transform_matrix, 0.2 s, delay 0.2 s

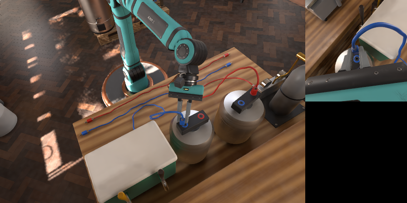R 779 -86 311, 51 -47 -72, -68 -73 -1, 16. Camera 1039 -292 893, -53 22 -82, 50 86 -10
matrix: 0.522 -0.684 0.510 0.779 -0.494 -0.730 -0.473 -0.086 0.695 -0.005 -0.719 0.311; gripper: 0.016

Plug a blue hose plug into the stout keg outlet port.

matrix: 0.523 -0.683 0.509 0.773 -0.486 -0.730 -0.480 -0.069 0.700 0.004 -0.714 0.289; gripper: 0.000
